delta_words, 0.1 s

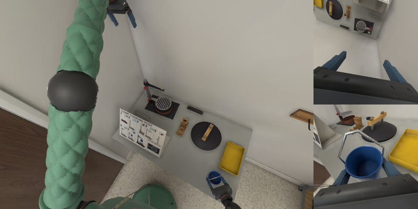R 272 1131 50, -24 50 83, 96 0 28, 82. L -211 409 735, 15 98 11, -90 9 43, 110. Base. Camera 1222, -9 86 50, 99 11 0

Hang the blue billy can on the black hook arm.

R left 27 up 18 away 49 ccw 8 close 10 L down 1 away 1 B500500500
